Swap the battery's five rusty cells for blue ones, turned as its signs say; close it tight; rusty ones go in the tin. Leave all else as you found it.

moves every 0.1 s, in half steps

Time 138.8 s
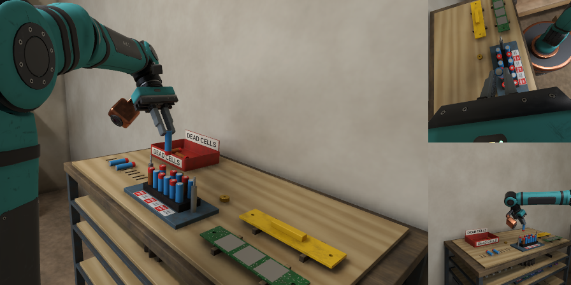C515 R476551442540578452424499435017

R503540499
R503572499
R501594498
R501594498
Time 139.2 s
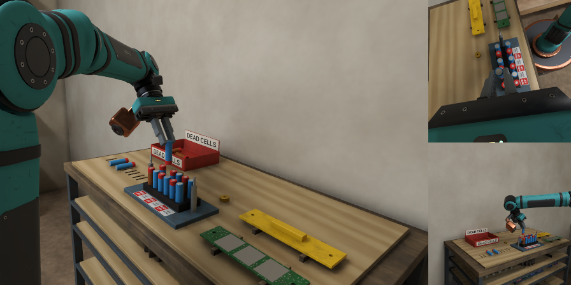C515 R476560442540578452424499435017

R499580497
R499552497
hold
R501510498
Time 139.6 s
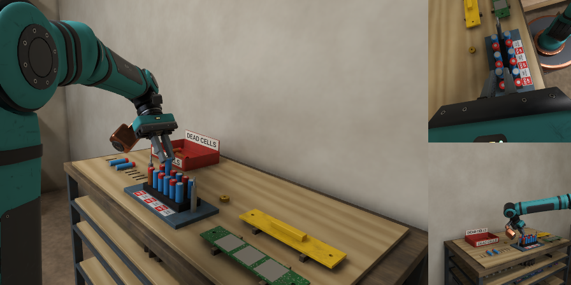C515 R476570442541578452424499435017

hold
hold
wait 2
R499502497
R498506499
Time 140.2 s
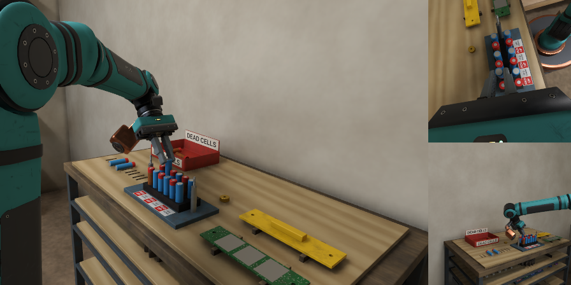C515 R476571442540578452424499435017

R498510499
R498512499
R499512497
R499512497
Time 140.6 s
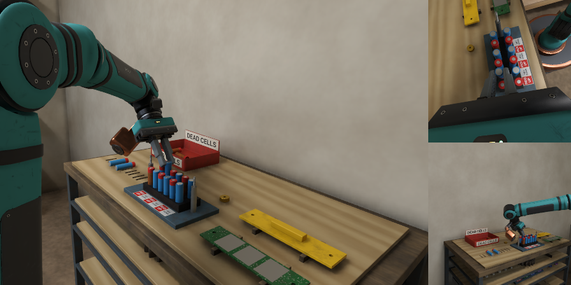C515 R476573442540578452424499435017

R501512498
R501512498
R501512498
R501512498
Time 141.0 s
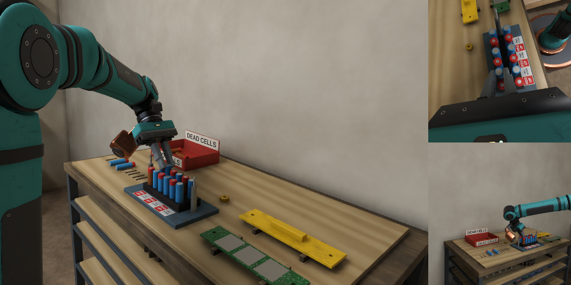C515 R476575442540578452424499435017

hold
hold
hold
hold
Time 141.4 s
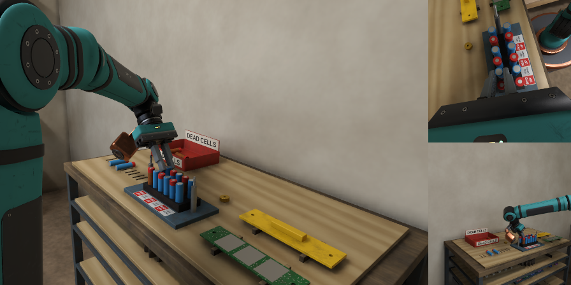C515 R476576442540578452424499435017

R499500497500500500510
R499498497500500500508
hold
R501498498
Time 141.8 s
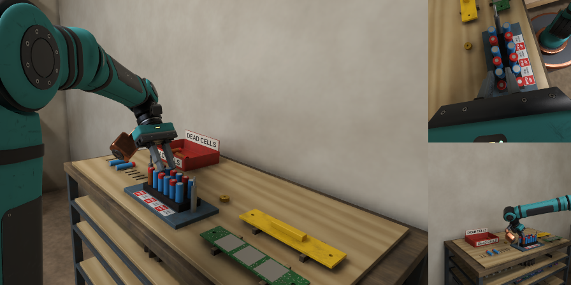C515 R476577442540578452424499435025

hold
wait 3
R501476498
R499452497502500501500
R490434497507500504500
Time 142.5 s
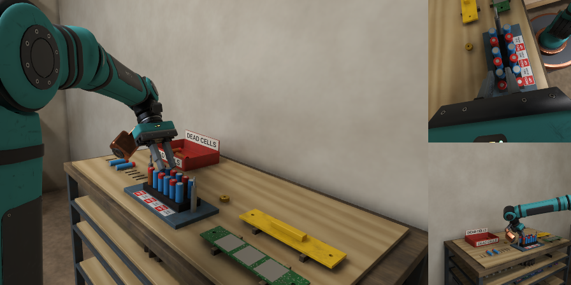C515 R476574442540578452424499435025

R478434495515500511500
R460452494527500521500
R446478492535500530500
R445504494537500530500
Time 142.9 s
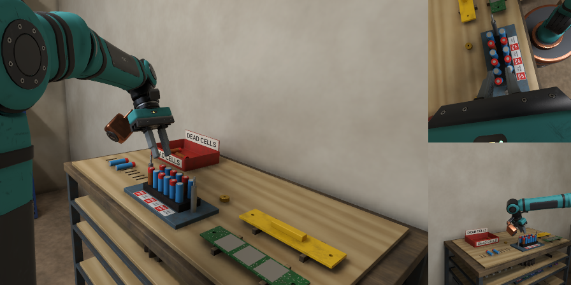C515 R471567442533586461424500434025

R452522494532500526500
R468524496522500517500
hold
hold
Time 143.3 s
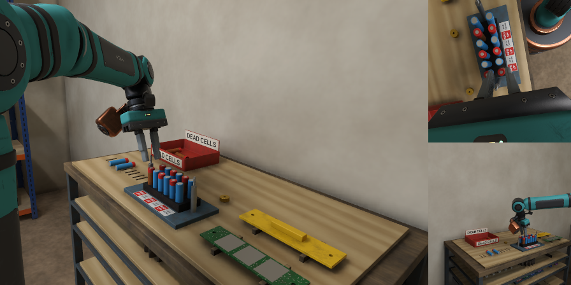C515 R465570441523593473425500434025

hold
hold
hold
R499514497
R499530497
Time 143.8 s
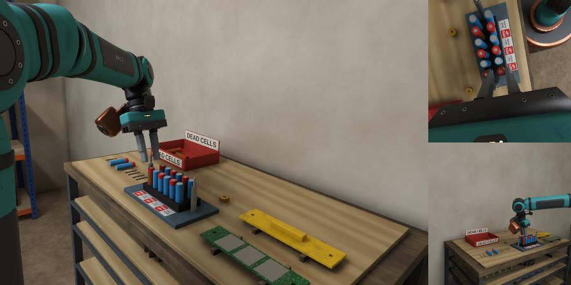C515 R465570441523594474424500434025

R499544497
R501546498
R501536498
hold
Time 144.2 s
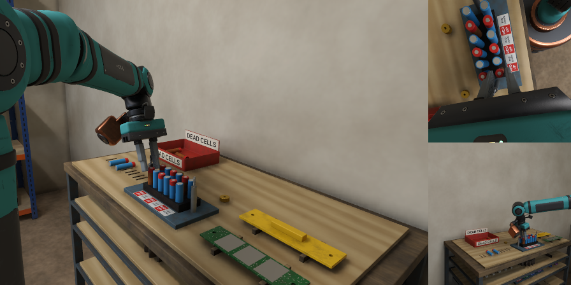C515 R465577441523594474424500434025

hold
hold
hold
R499498497499500502483
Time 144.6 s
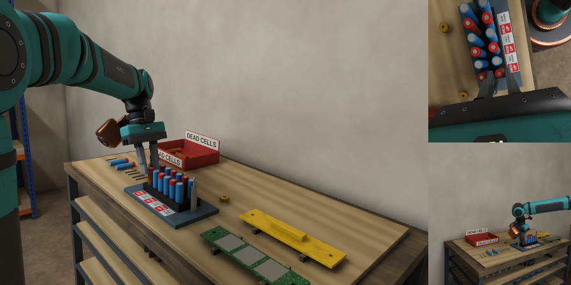C515 R465578441523594474424500434024

hold
hold
hold
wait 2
R501476498
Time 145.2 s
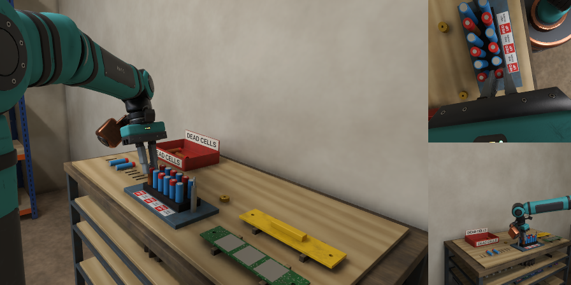C515 R465578441522594474424500434017

R501448498
R501404498
R500370500502500501500
R501356509505500504500
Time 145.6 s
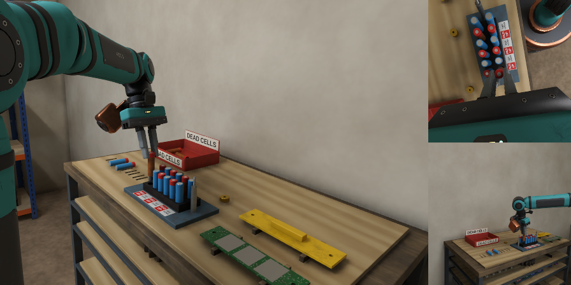C515 R465565441522594474425500434017

R504364526512500508500
R512398564525500520500
R516436603538500533500
R522470639550500543500
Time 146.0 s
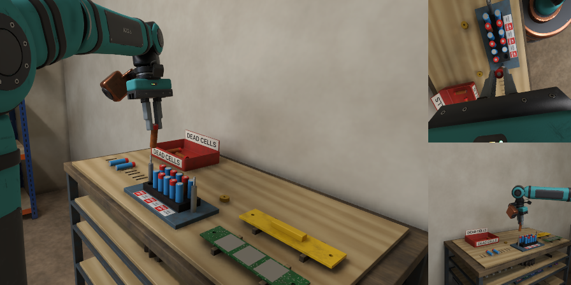C515 R466550451511598487425500434017

R526486661558500549500
R527492670561502552500
R528498674565502554500
R530520675565502554500
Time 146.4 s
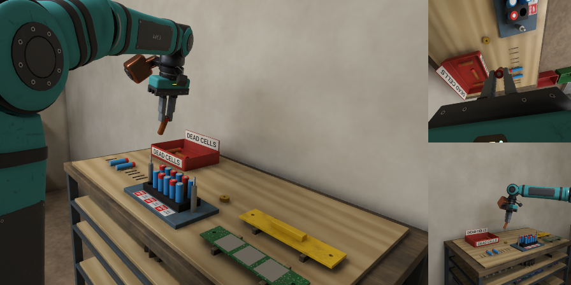C515 R470549477484597517425499434017

R530550675567502554500
R530590668563502553500
R529622656561502548500
R526646621547502538500
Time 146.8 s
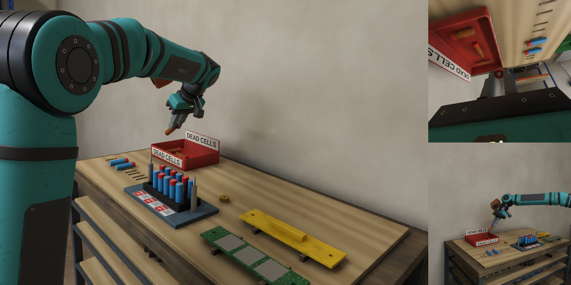C515 R474562502459579545425499434017

R520654584534502527500
R511638545521502515500
R504610520
R500570506
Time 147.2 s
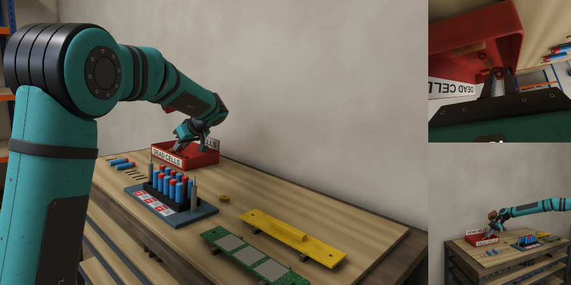C515 R476583510453570554425500434017

R498534499502502501500
hold
R499502497
hold
hold
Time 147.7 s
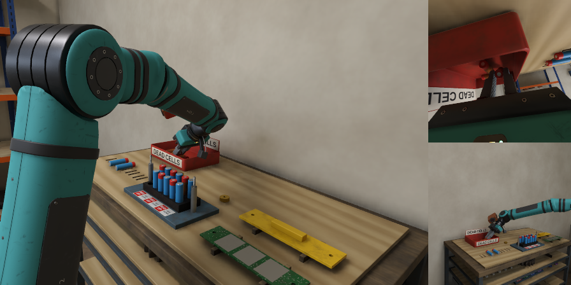C515 R476586510453569555424500435017

hold
R498498499500500500511
hold
hold
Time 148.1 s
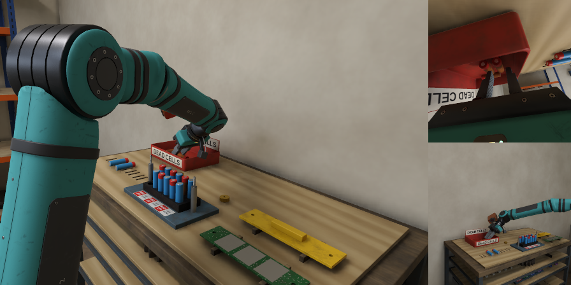C515 R476586510453569555424500435028

hold
hold
hold
hold
hold
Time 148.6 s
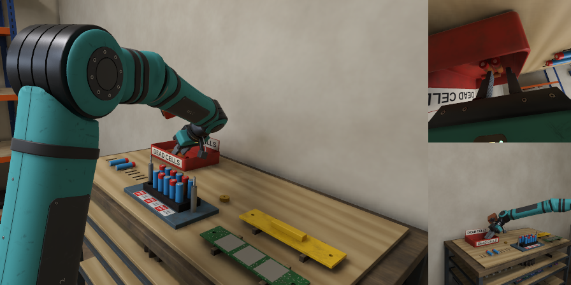C515 R476586510453569555424500435028

R501480498
R499462497
R497440497500498500500
R491432495500492500500
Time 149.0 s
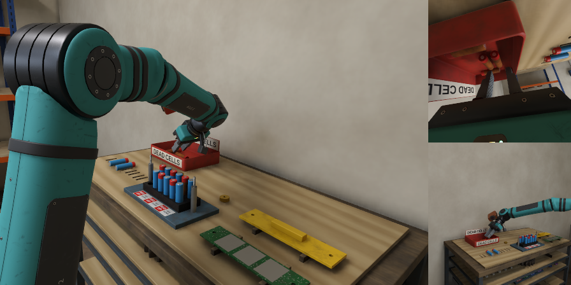C515 R476581510453569554424500435028

R472444489500472500500
R451464481502450501504
R427482471501422503500
R413492463501402503500
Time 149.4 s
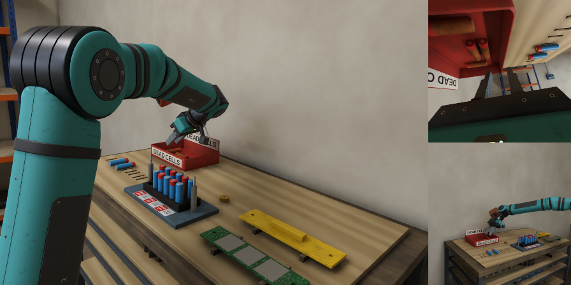C515 R469575507440569541444500417032

R403496455501390504500
R402498451501384504500
R401500448500380506500
R405506448498380506500
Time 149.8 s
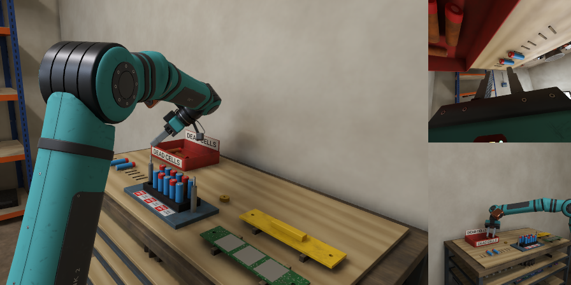C515 R454575501427568501500501400032

R409524449496382505500
R416542453496388505500
R433548460496406505500
R449544470497426503500
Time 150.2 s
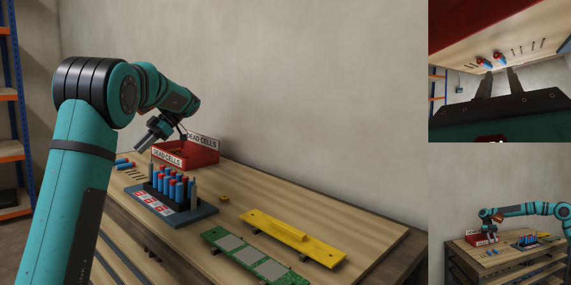C515 R442581494436567461553501415032

R469530480497454501500
R483516488497474501500
hold
hold
